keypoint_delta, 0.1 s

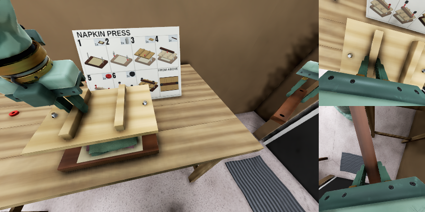R 547 277 322, -17 98 -12, -57 1 82, 33. L -212 201 187, -3 98 20, 98 -1 19, 20. Base. Head -12 46. Camera 353, 0 72 70, 100 0 0

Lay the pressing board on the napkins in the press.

R500500500481500526519499472 L500502500483499498521499505 B500500500
